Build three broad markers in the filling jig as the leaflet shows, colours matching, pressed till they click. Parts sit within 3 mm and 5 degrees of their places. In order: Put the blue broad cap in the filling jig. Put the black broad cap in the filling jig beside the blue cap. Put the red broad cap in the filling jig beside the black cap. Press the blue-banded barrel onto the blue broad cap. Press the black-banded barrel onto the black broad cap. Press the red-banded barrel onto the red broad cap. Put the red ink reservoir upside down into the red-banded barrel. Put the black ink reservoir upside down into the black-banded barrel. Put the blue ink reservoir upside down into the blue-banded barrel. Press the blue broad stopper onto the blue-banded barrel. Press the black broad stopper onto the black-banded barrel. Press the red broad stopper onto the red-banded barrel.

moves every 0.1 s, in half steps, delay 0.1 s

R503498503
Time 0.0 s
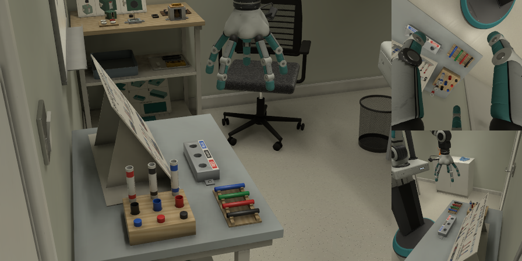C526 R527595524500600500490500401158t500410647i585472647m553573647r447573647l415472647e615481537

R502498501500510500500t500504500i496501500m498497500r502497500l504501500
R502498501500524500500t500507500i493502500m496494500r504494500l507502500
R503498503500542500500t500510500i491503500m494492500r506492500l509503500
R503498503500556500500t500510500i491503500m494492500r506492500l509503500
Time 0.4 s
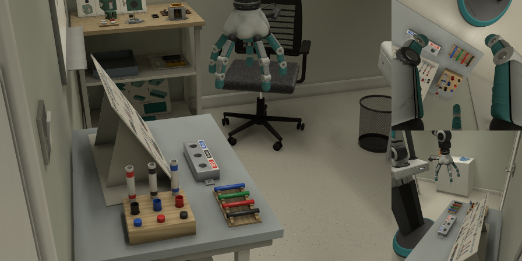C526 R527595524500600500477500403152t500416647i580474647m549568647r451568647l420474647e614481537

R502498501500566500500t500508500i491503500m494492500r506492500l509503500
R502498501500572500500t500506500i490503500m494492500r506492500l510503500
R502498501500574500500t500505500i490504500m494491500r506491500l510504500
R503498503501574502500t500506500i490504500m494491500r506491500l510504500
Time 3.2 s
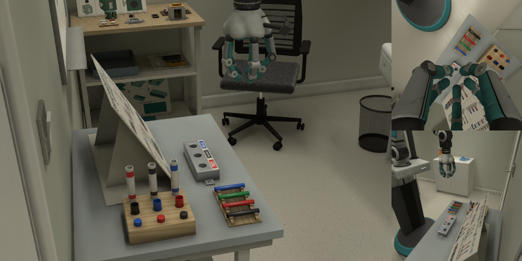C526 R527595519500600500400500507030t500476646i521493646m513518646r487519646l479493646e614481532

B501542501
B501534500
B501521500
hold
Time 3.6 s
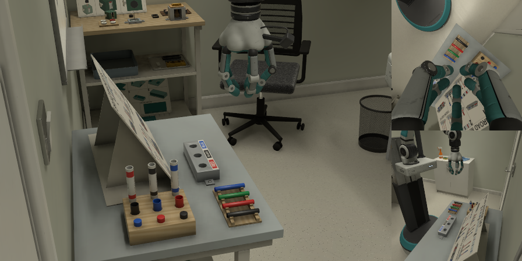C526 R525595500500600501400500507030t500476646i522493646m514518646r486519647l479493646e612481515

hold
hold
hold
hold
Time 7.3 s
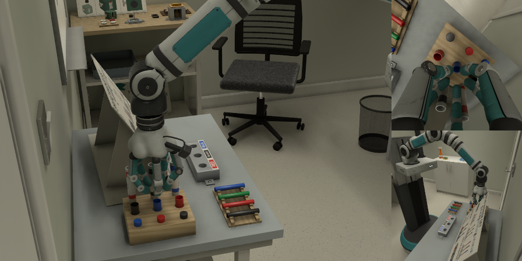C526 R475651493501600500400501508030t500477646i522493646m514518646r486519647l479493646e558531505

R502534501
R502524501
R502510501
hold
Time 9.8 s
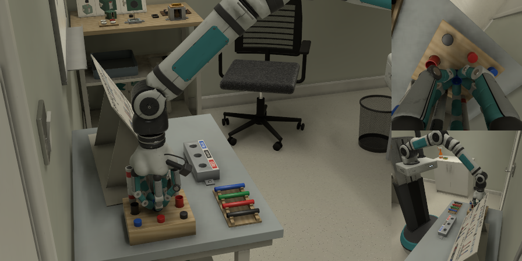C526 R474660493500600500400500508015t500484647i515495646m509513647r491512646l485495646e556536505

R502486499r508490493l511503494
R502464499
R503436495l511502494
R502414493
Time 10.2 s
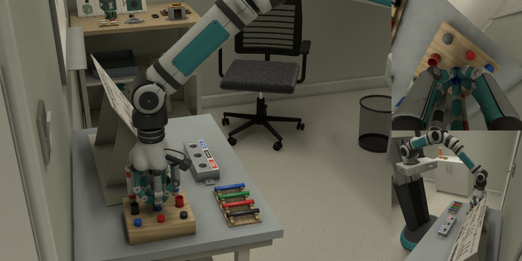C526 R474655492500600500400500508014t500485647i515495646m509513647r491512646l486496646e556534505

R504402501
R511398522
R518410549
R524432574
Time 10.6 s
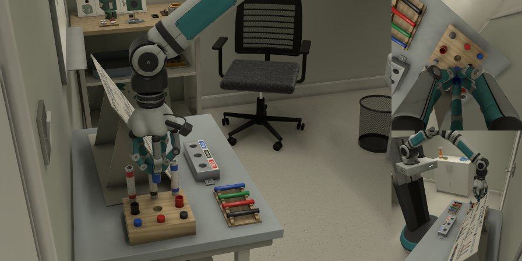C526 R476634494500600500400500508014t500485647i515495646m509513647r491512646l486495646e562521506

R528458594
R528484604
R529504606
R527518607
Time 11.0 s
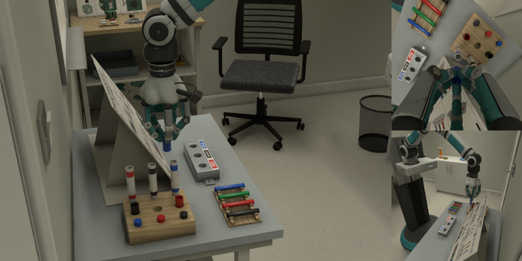C526 R481627515500600500400500508014t500485647i515495646m509513647r491512646l486495646e568511515

R527526605
R526532603
R525536601i489505493r507490494l511502494
R525538601
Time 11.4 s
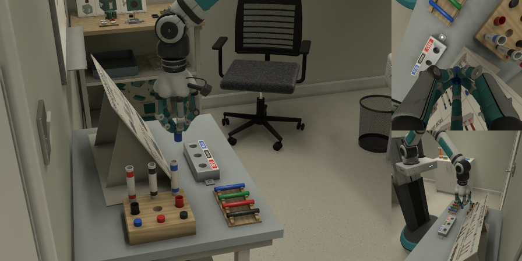C526 R487634537500600500400500508014t500485647i515495646m509513647r491512646l486495646e569511525

R525538601
R525538599501500502500
R523536593
R520530582
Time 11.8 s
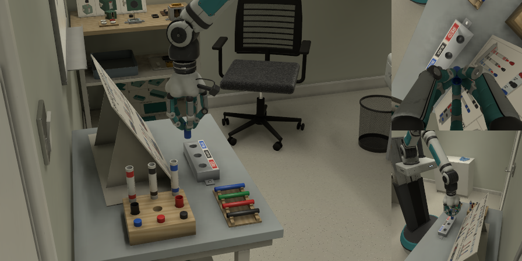C526 R492643559500600499400500508014t500485647i515495646m509513647r491512647l486495646e568515536

R517526564
R514518548
R509510531
R504502513
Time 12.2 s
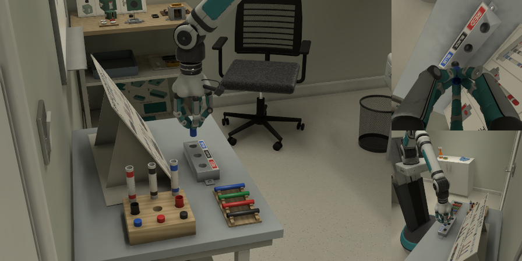C526 R495648572500600499400500508014t500485647i515495646m509513647r491512647l486495646e568519544

hold
hold
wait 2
R501498498
hold
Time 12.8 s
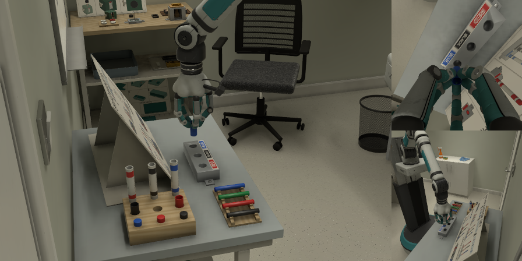C526 R495648573500600500400500508014t500485647i515495646m509513647r491512647l486495646e568520545

hold
hold
R502512501
R501524502
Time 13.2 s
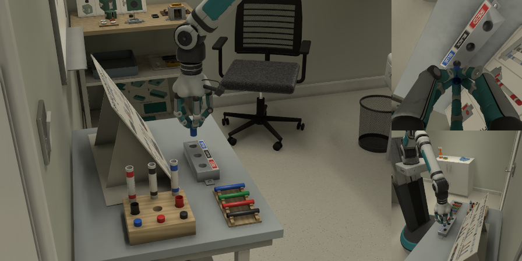C526 R495648573499600500400499508014t500485647i515495646m509513647r491512647l486495646e568520545

R501530502
R502528501
R502528499
R502528499i489503494r509490493
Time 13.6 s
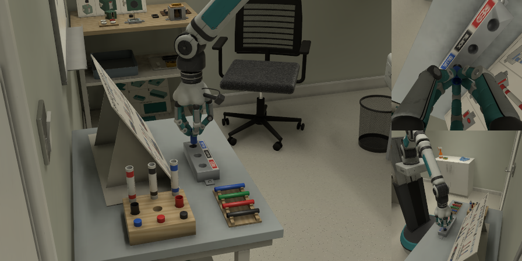C526 R495655573500600500400500508014t500485647i515495646m509513647r491512647l486495646e566523546

R502526499
R502524499
R502518499
R504516501
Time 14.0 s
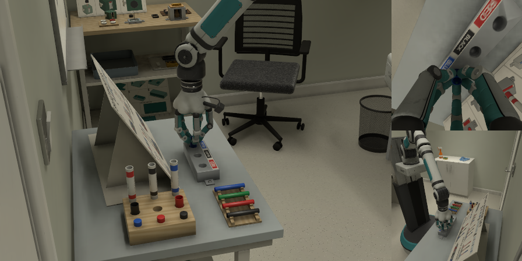C526 R494661573500600500400500508014t500485647i515495646m509513647r491512647l486495646e564527546

R504512501
R504510499
hold
hold
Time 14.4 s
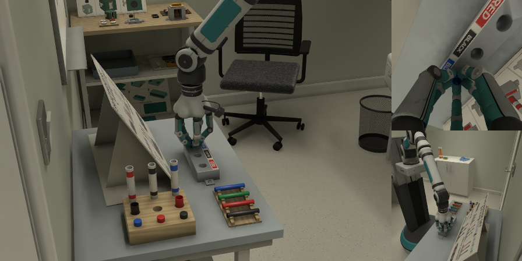C526 R494664573499600500400499508014t500485647i515495646m509513647r491512647l486495646e563529547

R504500501499500498500t500507497i492503496m494492495r506492495l508502496
R504498501t500502499i497501499m498497499r502497499l503501499
Rt500499500i500499500m501500500r500501500l499500500
R504496499i500500499
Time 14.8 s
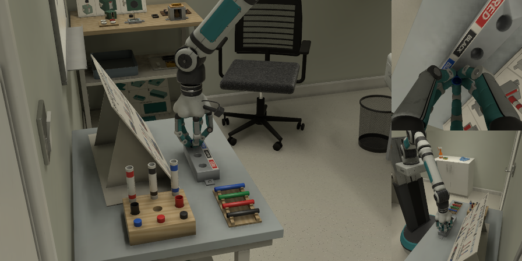C526 R494663573500600500400500508016t500484647i515495647m509513647r491513647l485495647e563530547

Ri501500499m500500499r500500499
R502494499t500499499m500500499r500500499l499499499
R502490499t500497500i503499500m502502500r498502500l497498500
R502484499t500494500i506498500m504505499r496506499l494498500
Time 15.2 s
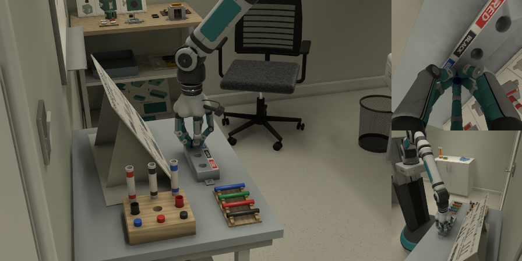C526 R495663573500600500400500508019t500483647i517495646m510515647r490514647l484495646e563529547

R501472489r496505500
R499458475i503499501m502503500r498503500
R496452449
R495450424
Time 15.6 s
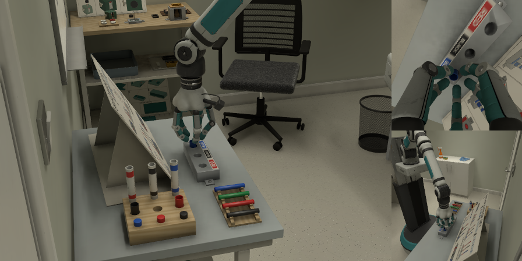C526 R494656569500600500400500508030t500477647i522493646m514519646r486519646l478493646e565525545

R493452406
R492454400
R489456399500498500500
R490456401500496500500
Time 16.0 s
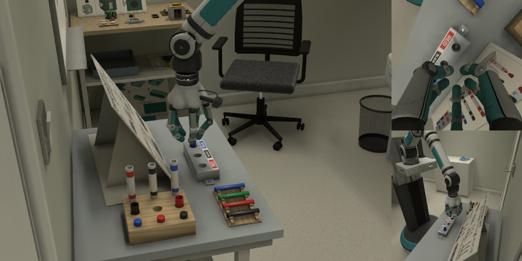C526 R492646549500600500400500508030t500477647i522493647m514519647r486519646l478493646e567516534

R488458401499494498500
R485458400499492498500
R479460400498492501500
R475464401498492501500
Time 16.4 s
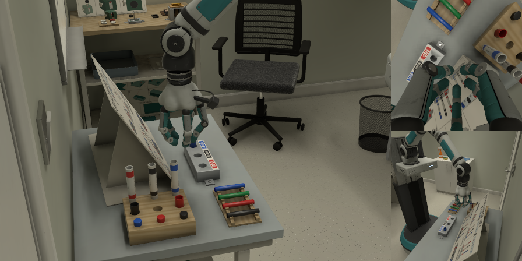C526 R489637526500600501400500503030t500477647i522493647m514519647r486519646l478493646e568511523

R467472403499492498500
R457480404499494498500
R446488409
R438494418
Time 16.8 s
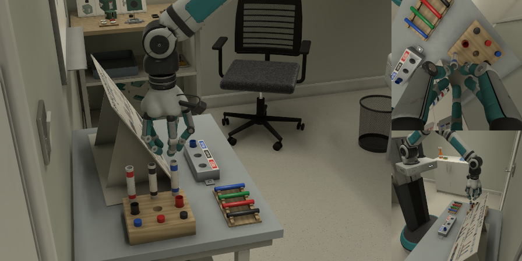C526 R480632505501600501400501498030t500477647i522493647m514519647r486519646l478493646e566514512

R435502436
R438506453
R452506470
R465504481499500502500
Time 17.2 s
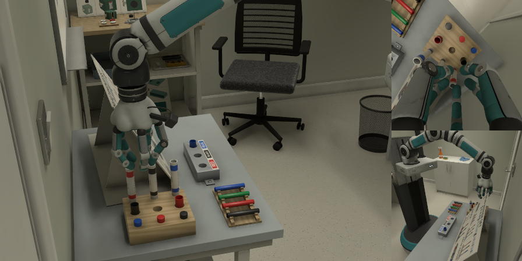C526 R466633491502600501400502498030t500477647i522493647m514519647r486519646l478493646e559528505

R483502491
hold
hold
hold
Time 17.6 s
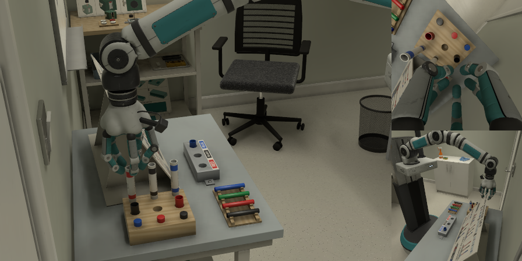C526 R462634489501600500400501498030t500477647i522493647m514519647r486519646l478493646e556535504

hold
hold
R501496504
R502496506
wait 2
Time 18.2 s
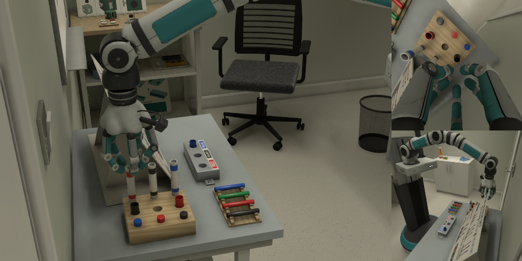C526 R462633490501600500400501498030t500477647i522493647m514519647r486519646l478493646e556534504

hold
R502514499
R502534499
R504550501
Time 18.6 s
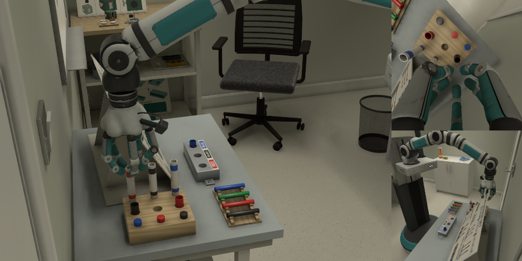C526 R462636490501600500400501498030t500477647i522493647m514519647r486519646l478493646e556535504

R502558501499500502500
R502564501
R502562501
R502554501
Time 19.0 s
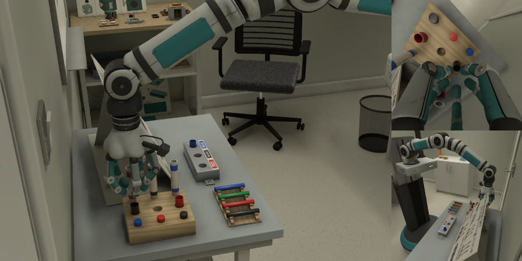C526 R462649489500600500400500498030t500477647i522493647m514519647r486519646l478493646e554542504

R502546501
R503534503
R502522501
R502510501
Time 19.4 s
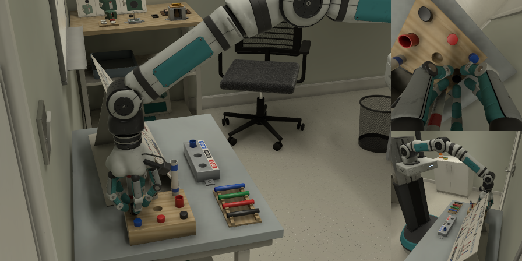C526 R462659489500600500400500498030t500477647i522493647m514519647r486519646l478493646e552549504

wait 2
Rt500502500i498501500m499499500r501499500l501500500
Rt500505500i495502500m497496500r503496500l504501500
Rt500505500i495502500
Rt500505500i494502500m497496500r503496500l504501500
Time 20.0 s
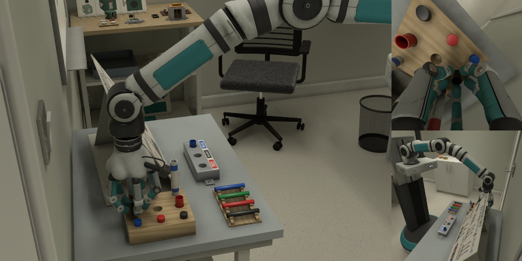C526 R462660489500600500400500498027t500479647i520494647m513518647r487517647l479493646e552550504

Rt500505500i494502500m497496500r503496500l504501500
Rt500505500i494502499m497496500r503496500l504501500
Rt500501500i498500499m497495500r500499500l504502500
Rt500500499m500499499r500500499l505502500
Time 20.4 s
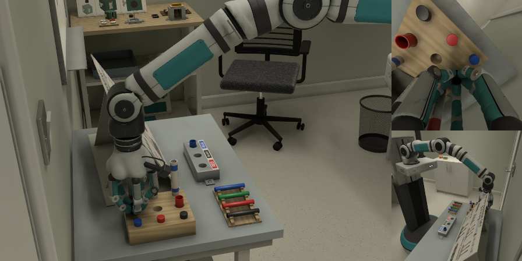C526 R462660489500600500400500498017t500485647i515496648m510514647r490514648l484495647e552550504

Rt500505498i493502497m497495497r504494497l504501498
Rt500509495i488504494m494492494r507491494l508502494
R502496501t500511494i485505491m491489492r509488492l511503492
R504476499i486505492
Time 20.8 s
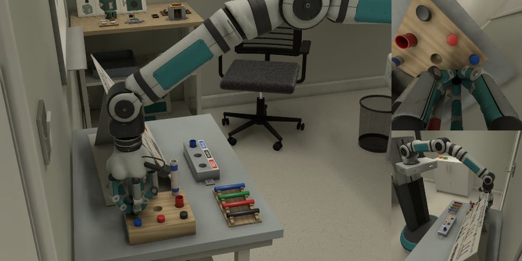C526 R462660489500600500400500498015t500485647i514496647m510513647r490513647l485495647e552550504

R503450497t500510495l511503494
R504424493r509489493
R508410491
R520400503
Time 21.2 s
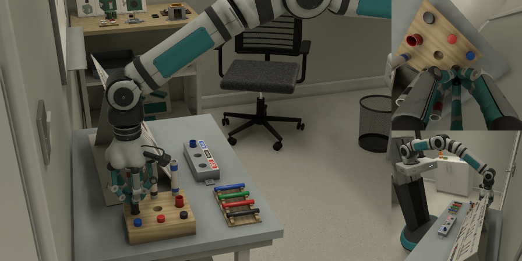C526 R462651488500600500400500498014t500486647i513496647m509513646r490513647l485495646e554543503

R533402521
R545418547
R553438568
R556462584
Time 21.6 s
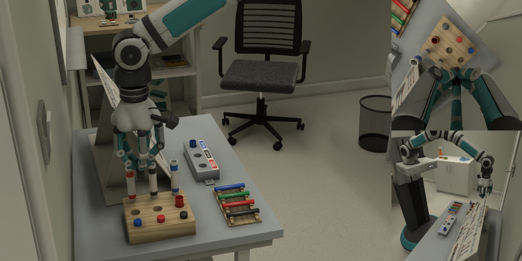C526 R469631492499600500400499498014t500486647i513496647m509513646r490513647l485495646e561524506

R554484592
R551508596
R547522597
R541534596
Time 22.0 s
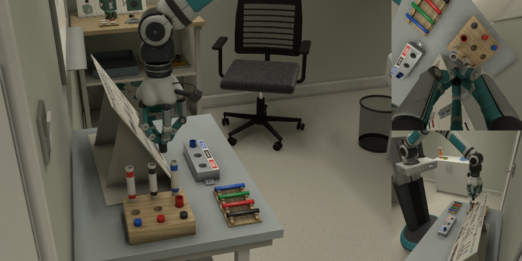C526 R480627511499600499400499498014t500486647i513496647m509513646r490513647l485495646e568512515

R538540593t500509495r510489492
R538544593502500499500
R536546594
R535548592
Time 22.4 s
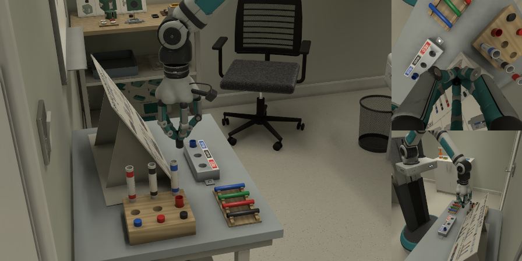C526 R488636532500600500400500498014t500486647i513496647m509513646r490513647l485495646e569511524

R534548588
R529542579
R525536565
R521528550
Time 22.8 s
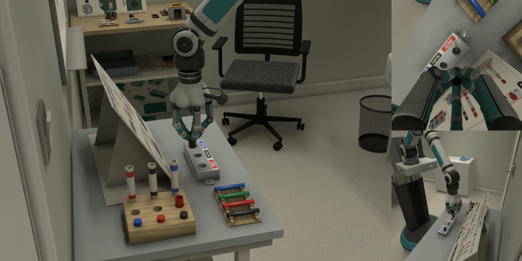C526 R495646551500600500400500498014t500486647i513496647m509513646r490513647l485495646e568514534

R515518537
R508508519
R504502505
hold
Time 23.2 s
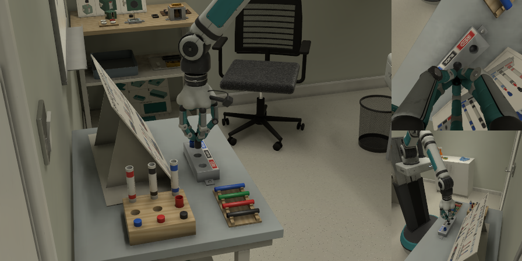C526 R498651559500600500400500498014t500486647i513496647m509513646r490513647l485495646e568517538

hold
hold
Ri487504493m491490493r511490493l511502494
hold
R502498499
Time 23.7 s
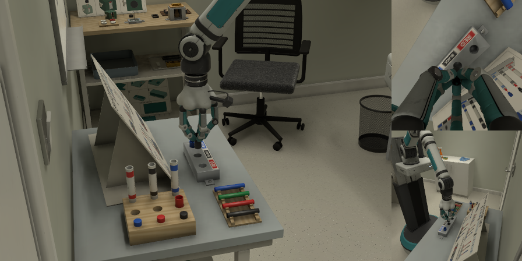C526 R498651559500600500400500498014t500486647i513496647m509513647r490513647l485495646e568517538

hold
R502498499
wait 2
R502510499
R502524499
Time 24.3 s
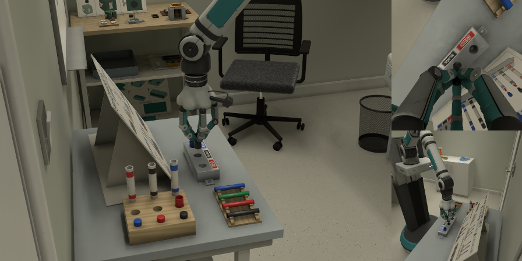C526 R498651559500600500400500498015t500486647i513496647m509513647r490514647l485495646e568517538

R502530499
R500530500
R500526500
R502524501
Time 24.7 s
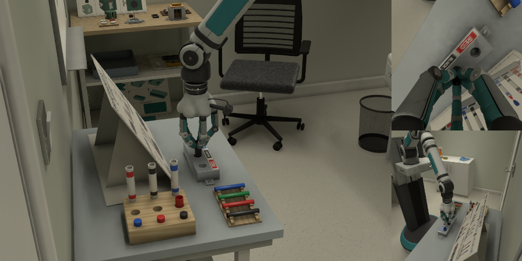C526 R498657559500600500400500498015t500486647i513496647m509513647r490514647l485495646e565520539

R502520501
R502516501r510489492
R502512499
R502510499
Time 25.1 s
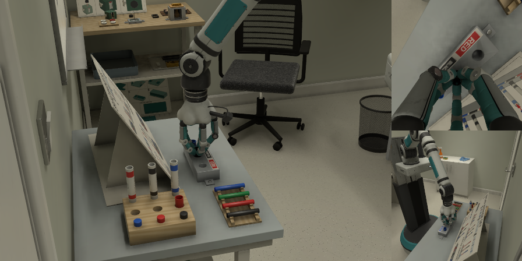C526 R498662559500600500400500498015t500486647i513496647m509513647r490513647l485495646e563524539

hold
hold
hold
R502500501t500505498i493502497m495495497r505494497l506501498
